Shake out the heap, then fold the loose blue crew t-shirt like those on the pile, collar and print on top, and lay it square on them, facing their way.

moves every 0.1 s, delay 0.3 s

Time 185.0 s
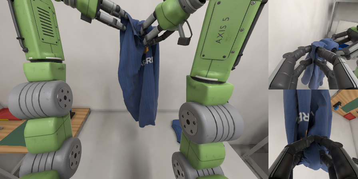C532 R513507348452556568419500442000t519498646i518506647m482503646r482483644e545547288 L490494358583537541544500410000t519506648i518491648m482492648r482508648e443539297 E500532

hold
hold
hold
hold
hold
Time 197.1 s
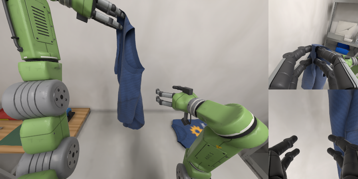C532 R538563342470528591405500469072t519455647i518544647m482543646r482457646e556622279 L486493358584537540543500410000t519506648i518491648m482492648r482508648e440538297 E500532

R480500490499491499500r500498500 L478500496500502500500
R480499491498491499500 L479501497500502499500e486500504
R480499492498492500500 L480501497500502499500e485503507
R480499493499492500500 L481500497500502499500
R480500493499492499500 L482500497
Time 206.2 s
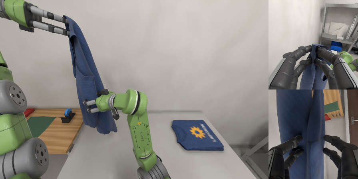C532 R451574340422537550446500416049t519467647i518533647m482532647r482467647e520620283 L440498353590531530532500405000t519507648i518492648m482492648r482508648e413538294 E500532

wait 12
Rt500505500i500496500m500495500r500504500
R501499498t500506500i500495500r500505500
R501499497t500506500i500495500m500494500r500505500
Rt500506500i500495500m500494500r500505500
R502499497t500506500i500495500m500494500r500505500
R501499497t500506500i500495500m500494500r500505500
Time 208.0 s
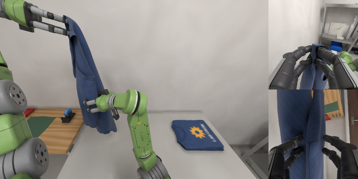C532 R451574340422537550446500416041t519472647i518529647m482528647r482471647e519620282 L440498353590531530532500405000t519507648i518492648m482492648r482508648e413538293 E500532

Rt500506500i500495500m500494500r500505500
R501499498t500506500i500495500m500494500r500505500
Rt500506500i500495500m500494500r500505500
Rt500506500i500495500m500494500r500505500
Rt500506500i500495500m500494500r500505500
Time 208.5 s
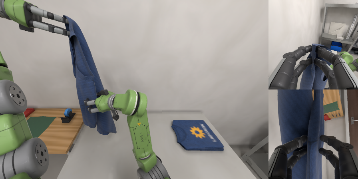C532 R451574340422537550446500416024t519482647i518522647m482520647r482478647e519620282 L440498353590531530532500405000t519507648i518492648m482492648r482508648e413538294 E500532

Rt500506500i500495500m500494500r500505500
Rt500506500i500495500m500494500r500505500
Rt500506500i500495500m500494500r500505500
Rt500506500i500495500m500494500r500505500
Rt500506499i500495500m500494499r500505500
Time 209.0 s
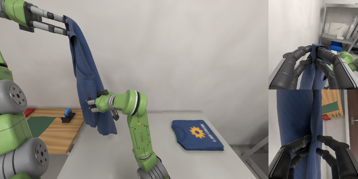C532 R451574339422537550446500416008t519491647i518515647m482511647r482485647e519620282 L440498353590531530532500405000t519507648i518492648m482492648r482508648e413538294 E500532

Ri500494500m500494499r500505500
Ri500498499m500494499r500506500
Rt500502499r500507499
Rt500503499i500494498m500496498r500504498
Rt500514493i500477490m500479488r500521489
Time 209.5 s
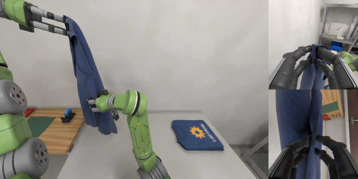C532 R451574339422537550446500416000t519496648i518512648m482506648r482489648e519620282 L440498353590531530532500405000t519507648i518492648m482492648r482508648e413538294 E500532

Rt500525484i500462477m500464475r500536476
Rt500532476i500453465m500455463r500545465
Rm500456464
Ri500454466r500544466
Rt499532477
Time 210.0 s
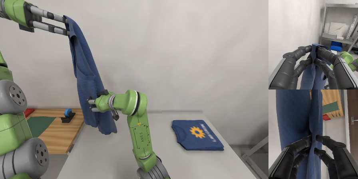C532 R451574339422537550446500416000t519497647i518512647m482505647r482491647e519620282 L440498353590531530532500405000t519507648i518492648m482492648r482508648e413538294 E500532

hold
Rr500544467
hold
hold
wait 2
Rr500542468
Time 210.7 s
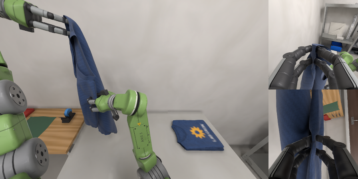C532 R451574339422537550446500416000t519497647i518512647m482505647r482492647e519620282 L440498353590531530532500405000t519507648i518492648m482492648r482508648e413538293 E500532

hold
hold
hold
hold
hold
hold
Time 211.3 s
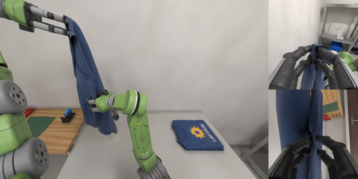C532 R451574339422537550446500416000t518497647i518512647m482505647r482493646e519620282 L440498353590531530532500405000t519507648i518492648m482492648r482508648e413538293 E500532

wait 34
R509498497502500498500 L501499498502499502500
R518497497504500496500 L500500498504498504500
R527495496506500493500 L499500498506497507500
R533494496507500491500 L498500499508497509500
R536491497508501490500 L498500499509497510500
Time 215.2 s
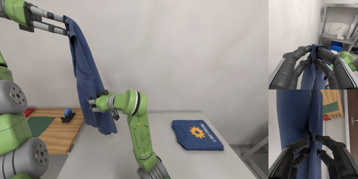C532 R453573339422538550446502416000t518497647i518512647m482505647r482493646e521620282 L440498353589532531532502405000t519507648i518492648m482492648r482508648e413538293 E500532

R536490499509501490500 L498501499509496510500
R534488499509501490500 L498501499509496510500
R533488500508500489500 L497501500508496510500
R531487501508500489500 L497501500508496510500
R531487502509501490500 L498501500509496510500
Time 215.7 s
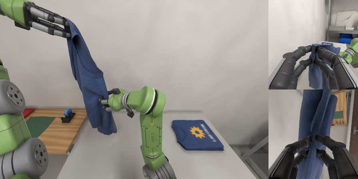C532 R470570339429542557448523418000t518497647i518512647m482505647r482493646e527616283 L438499354581541542536521409000t519507648i518491648m482492648r482508648e412538292 E500532

R530485503509501490500 L498501499509496510500
R529484504508501490500 L498501499509496510500
R529482506508501490500 L497501500508496510500
R529480508509501490500 L497501500508496510500
R529477511509501490500 L497501500509496510500
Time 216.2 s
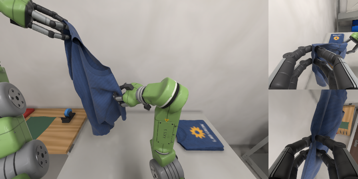C532 R485564340437544563453543423000t519497647i518511647m482505647r482493646e532610284 L436501355571547553537539416000t519507648i518491648m482492648r482508648e413539292 E500532

R529476512509501490500 L497501500509496510500
R528474513509501490500 L497501500508496510500
R526473513509500491500r500541469 L498501500508496510500r500454464
R524472511509500491500 L498502500509496510500
R522473510509501490500 L498502499509497510500
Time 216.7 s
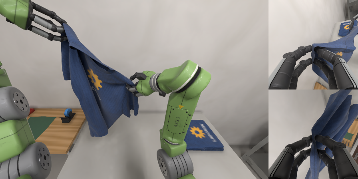C532 R501552347446545572463564432000t519497647i518511647m482505647r482493646e539598288 L432502356556549567534560427000t519507648i518491648m482492648r482507648e413544293 E500532

R519472507509501490500 L499501499508497510500
R518472506509501491500 L499501498508496510500
R517472504508501492500 L499501498509496510500
R516471504508501492500 L499502498509496510500
R515471504508501492500 L500502498508496510500
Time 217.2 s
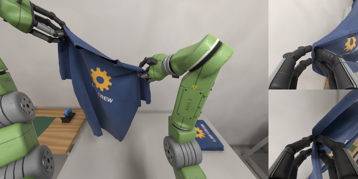C532 R512537353454542578476579443000t519497647i518511647m482505647r482493646e543585292 L430503357543547577526576440000t519506648i518491648m482492648r482507648e413549295 E500532

R514470504508501492500 L500502498508496510500
R513470503508501493500 L500501498508496510500
R512469502508501493500 L500501498508496510500
R511468501508500492500 L500502497508496510500
R509468500508500492500 L501502497508496510500
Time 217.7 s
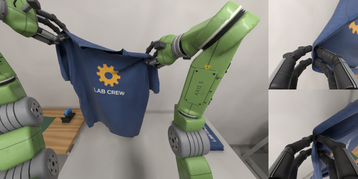C532 R519522357461538584488588455000t519497647i518511647m482505647r482493646e545573294 L429505358528541587514588454000t519506648i518491648m482492648r482507648e414556298 E500532

R507474499506501494500i500455467 L501502497507497508500
R505481499505501496500 L501501498505498506500
R503489498
R501495498502500499500 L501499498501500501500
R501499498
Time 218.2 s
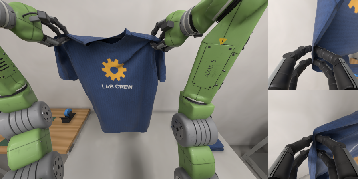C532 R524507358466532588499594465000t519497647i518511647m482505647r482494645e546563295 L428506357517532593502594467000t519506648i518491648m482492649r482507647e416562301 E500532

hold
hold
hold
hold
hold
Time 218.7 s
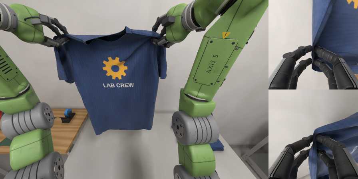C532 R524505359467531589501595467000t519497647i518511647m482505647r482494645e546562295 L428506357516531594501595469000t519506648i518491648m482491649r482507647e416563301 E500532

hold
hold
hold
hold
hold
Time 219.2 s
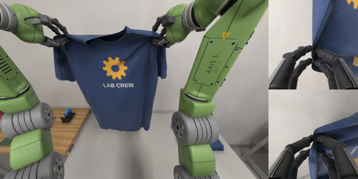C532 R524506359467531589501595467000t519497647i518511647m482505647r482494645e546562295 L428506357516531594501595469000t519506648i518491648m482491649r482507647e416563301 E500532

hold
hold
hold
hold
hold
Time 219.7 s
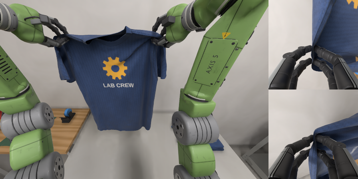C532 R524506359467531589501595467000t519497647i518511647m482505647r482494645e546562295 L428506357516531594501595469000t519506648i518491648m482491649r482506647e416563301 E500532

hold
hold
hold
hold
hold
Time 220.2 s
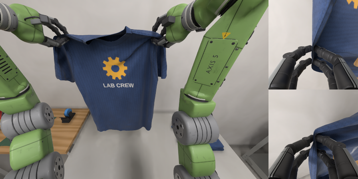C532 R524506359467531589501595467000t519497647i518511647m482505647r482494645e546562295 L428506357516531594501595469000t519506648i518491648m482491649r482506647e416563301 E500532

hold
hold
hold
hold
hold
